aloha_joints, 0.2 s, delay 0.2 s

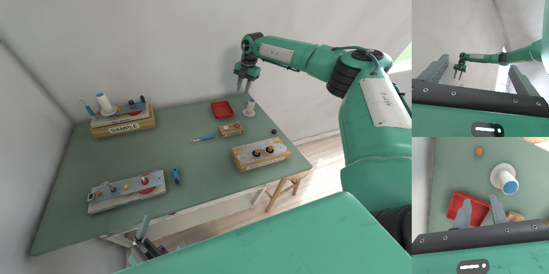R joints 98 41 -104 60 -80 85 -103, 743 -405 122, 1 1 -100, -86 -51 -1, 34. L joints -47 4 -18 127 145 -61 -136, 239 54 97, 48 -52 70, -80 -59 11, 110. Torso joints 576. Base. Head -17 48. Camera 128 -25 545, 64 -19 -75, -29 -96 0
[-0.820, 0.065, -0.307, 2.215, 2.528, -1.061, -2.372, 1.00, 1.715, 0.720, -1.818, 1.045, -1.391, 1.481, -1.797, 0.31, 0.576, 0.000, 0.000, 0.000, -0.296, 0.838]

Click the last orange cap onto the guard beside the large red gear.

[-0.821, 0.065, -0.307, 2.215, 2.529, -1.062, -2.372, 1.00, 1.623, 0.654, -1.802, 0.763, -1.391, 1.448, -2.009, 0.31, 0.576, 0.000, 0.000, 0.000, -0.293, 0.839]
